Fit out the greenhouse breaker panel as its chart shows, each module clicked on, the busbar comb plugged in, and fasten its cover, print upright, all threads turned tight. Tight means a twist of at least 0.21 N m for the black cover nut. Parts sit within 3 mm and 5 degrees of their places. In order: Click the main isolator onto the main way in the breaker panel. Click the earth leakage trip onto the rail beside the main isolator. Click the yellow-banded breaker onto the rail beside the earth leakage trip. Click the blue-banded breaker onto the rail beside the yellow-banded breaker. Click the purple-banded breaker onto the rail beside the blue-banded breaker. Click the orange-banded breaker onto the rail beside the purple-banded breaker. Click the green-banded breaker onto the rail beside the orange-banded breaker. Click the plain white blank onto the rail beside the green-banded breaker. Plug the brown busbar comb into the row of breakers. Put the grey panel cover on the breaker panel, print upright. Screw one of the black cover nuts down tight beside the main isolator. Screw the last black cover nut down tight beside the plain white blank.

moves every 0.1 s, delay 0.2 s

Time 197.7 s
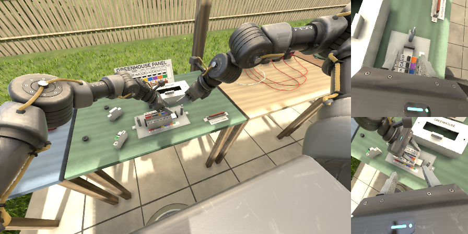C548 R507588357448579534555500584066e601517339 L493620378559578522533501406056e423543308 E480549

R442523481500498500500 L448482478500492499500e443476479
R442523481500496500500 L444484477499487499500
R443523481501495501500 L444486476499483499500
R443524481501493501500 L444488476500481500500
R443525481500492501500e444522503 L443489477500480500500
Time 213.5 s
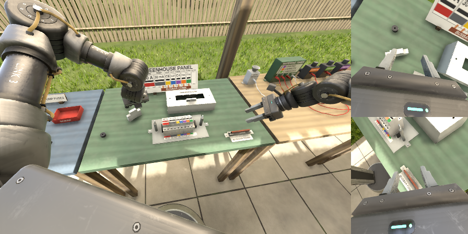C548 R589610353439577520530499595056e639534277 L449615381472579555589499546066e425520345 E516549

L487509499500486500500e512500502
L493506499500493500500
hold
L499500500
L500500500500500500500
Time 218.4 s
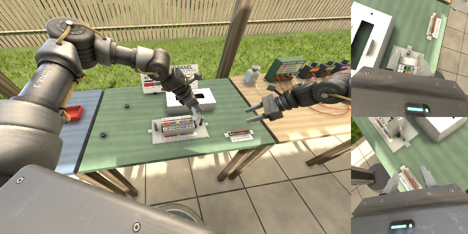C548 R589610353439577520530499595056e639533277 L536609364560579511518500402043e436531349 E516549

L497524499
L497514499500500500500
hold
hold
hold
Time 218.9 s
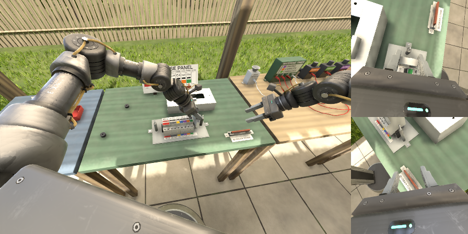C548 R589610352439577520530499595056e640533277 L535619364560579509514500401043e437538350 E516549

hold
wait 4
L497501500
L494502500
L493503500
L495503499
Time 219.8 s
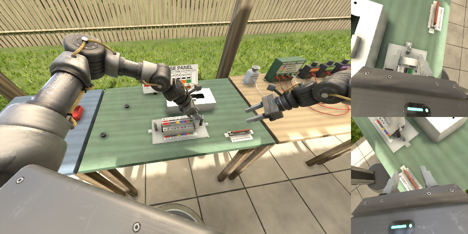C548 R589610353439577520530499595056e639533277 L534620364560579509514500401043e436538350 E516549

L497504499
L499505500
L500506500
L500506500
hold
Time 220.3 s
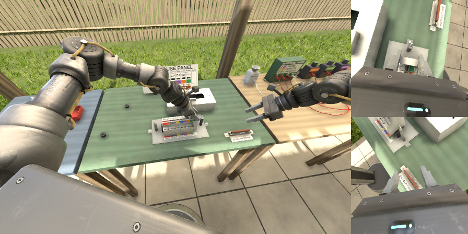C548 R589610353439577520530499595056e639533277 L533622364560579509514500401043e435540350 E516549

hold
hold
L500506499
L500512499
L500512500
L500508501
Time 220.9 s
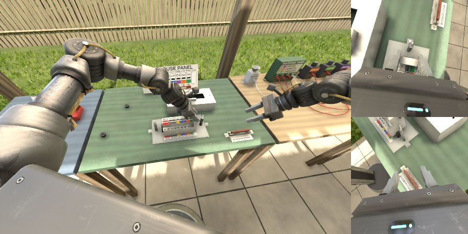C548 R589610353439577520530499595056e640533277 L533625363560579509514500401043e435543350 E516549

L500508500
L500509500
L499512500
L499516500
L499517500
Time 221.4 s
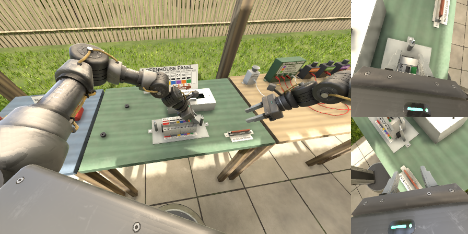C548 R589610353439577520530499595056e640534278 L533628364561579509514501401043e436545351 E516549

hold
hold
L500508500
L500502500500500500500
L500500500
L500500499500500499512
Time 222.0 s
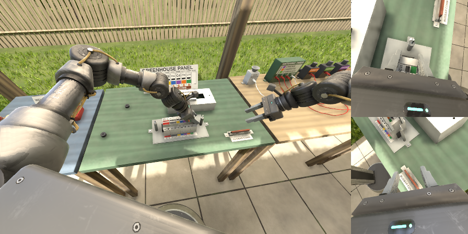C548 R589610353439577520530499595056e640534277 L533628364561579509514500401043e435545350 E516549

hold
hold
L500499501501500500500
Le501496500
hold
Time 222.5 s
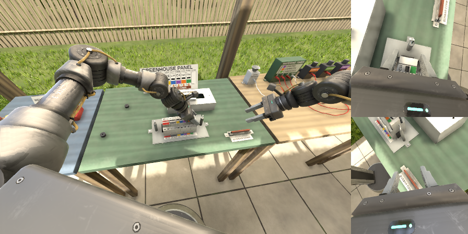C548 R589610353439577520530499595056e640533277 L533628363561579509514500401055e435545350 E516549

L500500499
hold
hold
L500500500
hold
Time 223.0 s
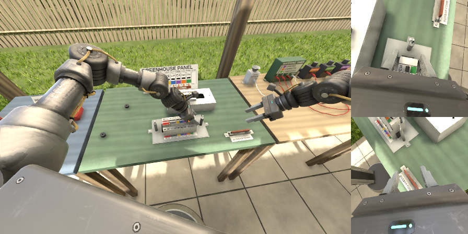C548 R589610353439577520530499595056e640533277 L533628363561579510514501401055e436544350 E516549

R500501499500504500540 L498494500
R500504498500512499540 L495483499
R501507496499521498540 L492477504
R502510494498528497536 L492478512
R503512494498532497500 L492481525500500500489
R503513494498533497500 L492483538
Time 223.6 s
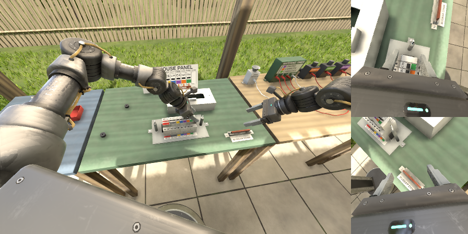C548 R589613351448579534555500584103e645536271 L530621366561579510514501401055e432539350 E516549

R504514495497533498500 L492486546499501499500
R503514495497533498500e497502505 L492488548
R503515494497530498500e494499509 L493490545500502498500
R503513494498526499500 L495493539
R503513496498521499500 L497498531501501499500
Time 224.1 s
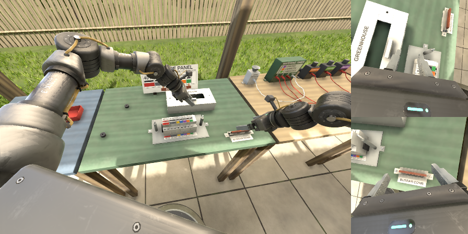C548 R591620348478582552592500539110e646538270 L527613388563578508512500401044e433537349 E516549

R502513498498516499500 L500502524501501499500
R501511499499510500500 L501504515500501499500
L501503506
R500501499
hold
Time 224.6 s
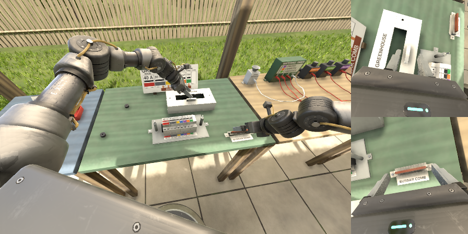C548 R592626347492584554599500514110e642541274 L526613399564577506510499401044e439539350 E516549

hold
hold
hold
hold
hold
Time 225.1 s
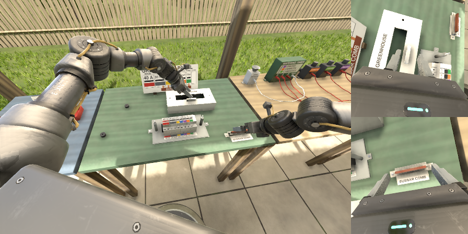C548 R592626347492584554599500515110e642540274 L526613399564577507510500401044e439540350 E516549

R499506501499501499500
R498513503
R498519504
R499520505
R499519505
R499515504
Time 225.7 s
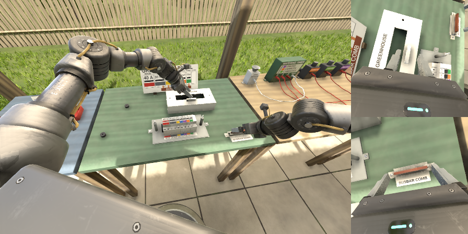C548 R592632348493584553599499514110e641545277 L526613399564577507510500401044e439539350 E516549

R499508502
hold
hold
R501500500500500500460
R501500500500500500460
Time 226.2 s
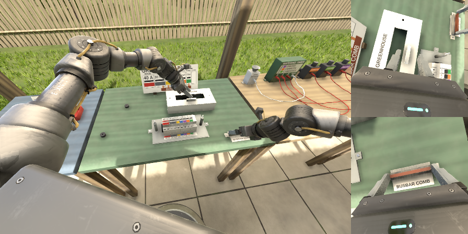C548 R591637349493584554599499514110e640548278 L526613399564577507510500401044e439540350 E516549

R500500500500500500460
R500500500500500500460
R500500500500500500490
R500500499500500500490
R500500499500500500490
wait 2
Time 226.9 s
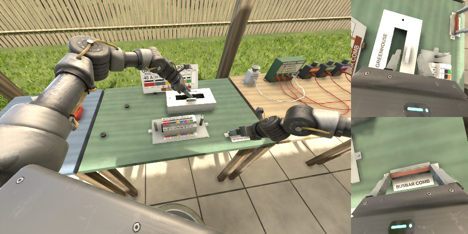C548 R591637349493584554599500514103e640548278 L526613399564577507510500401044e439540350 E516549

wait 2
R499488500
R496477500
R484476501e492482510
R471482500e483483518
R456486501
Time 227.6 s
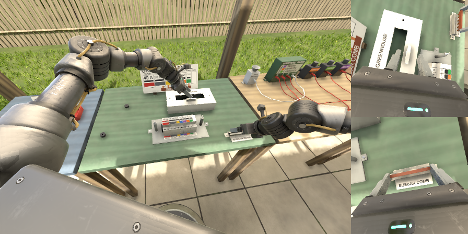C548 R588630350493584554599500514103e639544279 L526614399564577507510500401044e439540350 E516549

R446487502
R440486502
R439487501
R438489500e446487533
R439490501e442487530
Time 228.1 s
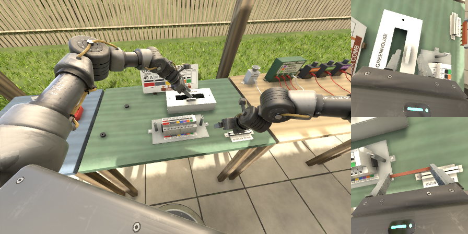C548 R561623350493584553599500514103e619537296 L526613399564577507510500401044e439540350 E516549

R438491501e440491526
R438492501e440493521
R441493501
R447496501
R457500500
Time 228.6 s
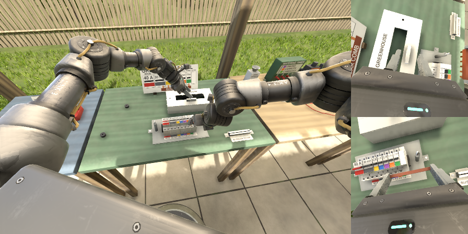C548 R529619351493584553599499514103e588533309 L526614399564577507510500401044e439540350 E516549

R470505500
R484512500
R496518500
R501513500
hold
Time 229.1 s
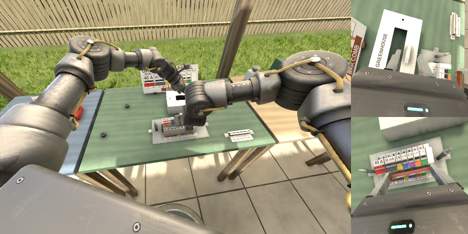C548 R515623352493584553599499514103e574537312 L526614399564577507510500401044e439540350 E516549

hold
hold
hold
R500500500
hold
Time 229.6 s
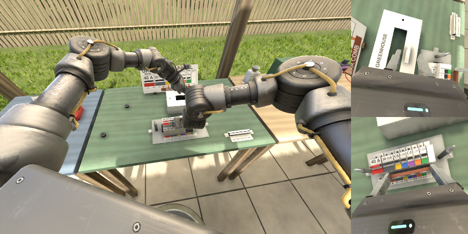C548 R515624352493584553599500514103e574538312 L526614399564577507510500401044e439540350 E516549

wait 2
R500501500
R500503500501500500500
R500504500
R500505500
R500506500
R500507500
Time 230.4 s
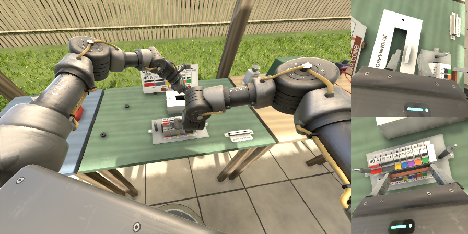C548 R515626352493584554599499514103e574539312 L526614399564577507510500401044e439540350 E516549

R500507499
R500508499
R500510500
R500510500
R500508500
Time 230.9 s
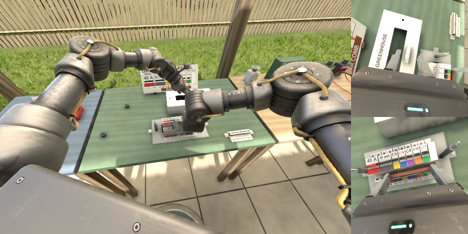C548 R514629352493583555599499514103e574542313 L526614399564577507510500401044e439540350 E516549

hold
hold
R500504500499500500500
R500501499500500500500
R500500499
R500500499500500500510
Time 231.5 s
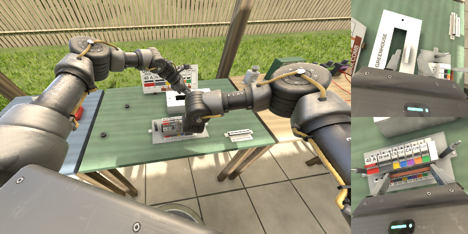C548 R515629352493583556599500513103e574542313 L526614399564577507510500401044e439540350 E516549

hold
hold
hold
hold
hold
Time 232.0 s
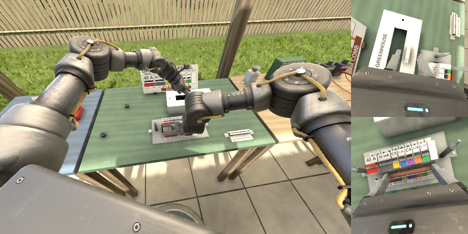C548 R515629352493583556599499513110e574542313 L526614399564577507510500401044e439540350 E516549

hold
R501487496
R503475493e502477498
R510473491500499500500
R520479490500498500500
R534483488501497500500
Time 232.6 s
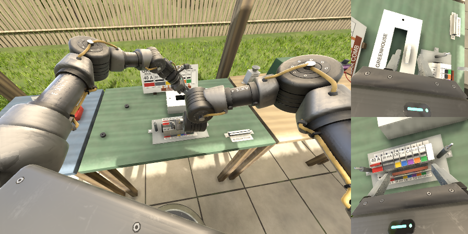C548 R516621349492583556599500514110e576535312 L526614399564577507510500401044e439540350 E516549

R545485486501496500500
R553485485501496500500
R557485484501495500500
R557486483501495500500e570493468
R558487483501495501500e570496460
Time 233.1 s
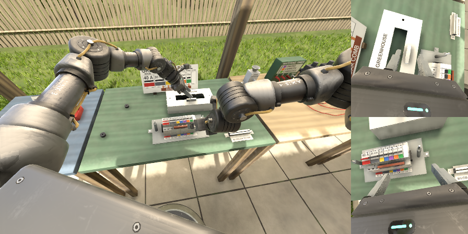C548 R540612342488581557598499521110e603529304 L526614399564577507510500401044e439540350 E516549

R558488483501495501500
R558488484501495500500
R557488485501495500500
R553489485501495501500
R546490487501496501500
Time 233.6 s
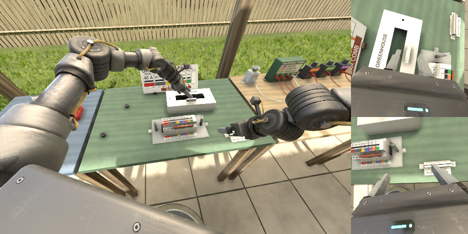C548 R570606333482580557595499530110e639530277 L526614399564577507510500401044e439540350 E516549

R540492489501497500500e530504449
R530494492501498500500
R522495495501498500500
R512497497
hold
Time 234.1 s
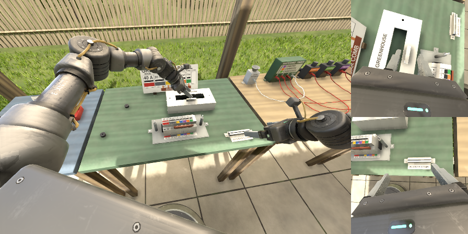C548 R589601327478579558593500536110e654533252 L526613399564577507510500401044e439540350 E516549

hold
hold
L503511500500500500480
L507522501
L509527501
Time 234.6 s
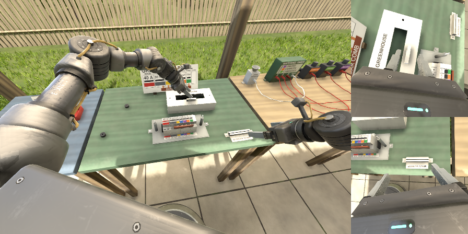C548 R591601327478579558593500536110e655533251 L527615399564577507510500401044e440540350 E516549

L508522501
L504513500
L501504500
hold
R500500500 L500500500500500500475
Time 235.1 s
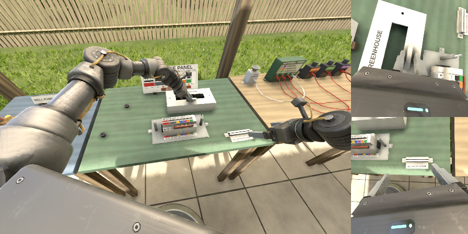C548 R590601327478579558593500536110e654533251 L530624399564577507510500401024e444547350 E516549

L500500500
hold
hold
hold
hold
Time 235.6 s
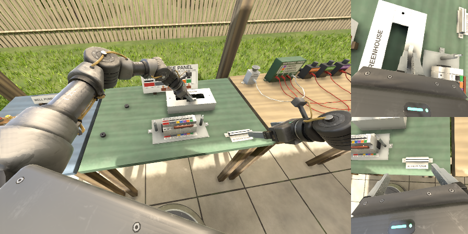C548 R591601327478579558593500536110e654534251 L530624399564577506510500401011e444547350 E516549

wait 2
L499486497
L497473492
L493463482e475469498
L489464470501500499500e467469496
L486466462
L484470458500500500500
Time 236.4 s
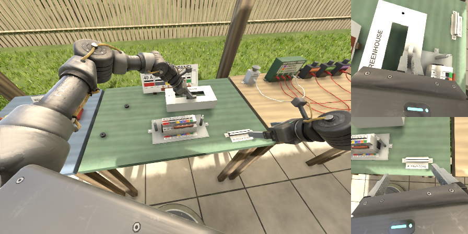C548 R591601327478579558593500536110e654533250 L528613394564577507511500401011e435536349 E516549

L484474457500499500500
L484476455
L483481453
L483485452499500500500
L484493454499499500500e476490490
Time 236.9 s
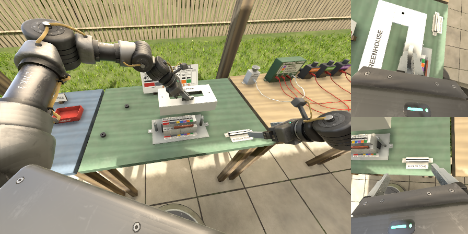C548 R591601327478579558593500536110e654534251 L519600372564576509513500401011e416527344 E516549

L485502459500499500500
L489513469
L493522480
L497531491
L499535497
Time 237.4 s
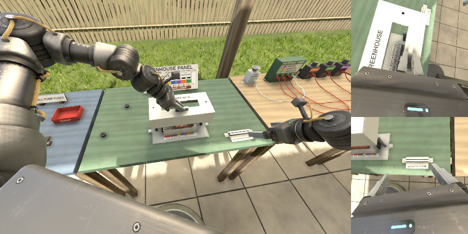C548 R591601327478579558593500536110e654534251 L512600352564576509514500401011e408527342 E516549

L500531500
L499524500
L500513499e503507502
hold
hold
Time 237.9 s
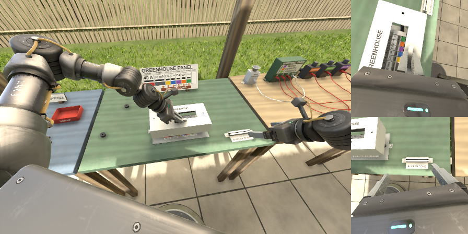C548 R591601327478579558593500536110e654533251 L511616350564577509514500401011e409538344 E516549

hold
hold
hold
hold
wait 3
L500501501
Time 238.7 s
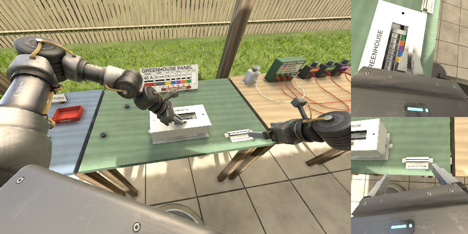C548 R591602327478579558593500536110e654534251 L511617350564577509514500401011e410537344 E516549

L500502501
L500504500501500500500
L500504499
L500505499
L500505500
L500505500
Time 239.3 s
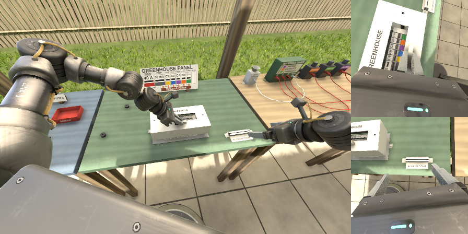C548 R591602327478579558593500536110e654534251 L511619350564576509514500401011e410539344 E516549

L500505500
L500505500
L500504500
L500504500
L500505500
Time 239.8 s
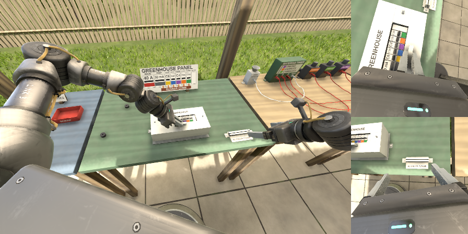C548 R591602327478579558593500536110e654534251 L511622350564577509514500401011e410542345 E516549

hold
hold
L499500499
L500499500
hold
L500499500501500499500
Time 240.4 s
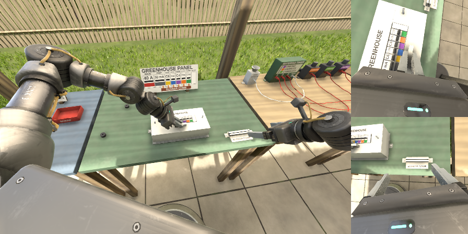C548 R591602327478579558593500536110e654534251 L511623350564576510514501401011e410543345 E516549

L500499500501500500510
L501499500500500500506
hold
hold
hold
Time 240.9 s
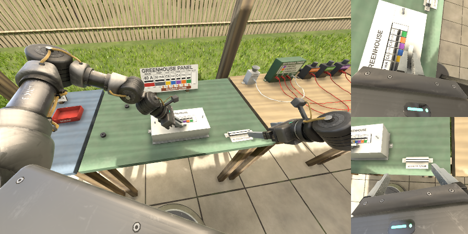C548 R591602327478579558593500536110e654534251 L512623351564576510514501401017e411543345 E516549

hold
L495488499
L488476498500500501500
L476477498499497506500
L464486498498494512533e491468492
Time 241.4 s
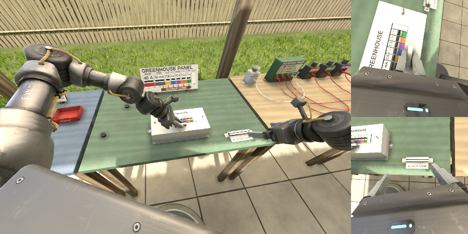C548 R591602327478579558593500536110e654534251 L510620350564576510514501401017e408539343 E516549

L450494498496491518500e493465491
L440500499494489521500e493468490
L433504498493488522500e491473489
L431507497493488522500e488486491
L430508497492489521500e483498491
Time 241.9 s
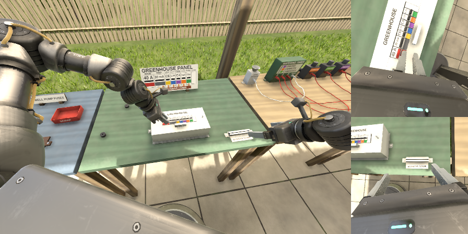C548 R591601327478579558593500536110e654534251 L486615350540591512528500404017e402523339 E516549

L431509497492490518500e482502490
L432510498493492515500e475508487
L433511497494493513500e471513485
L434512497495495509500e465514479
L435512497497497506500
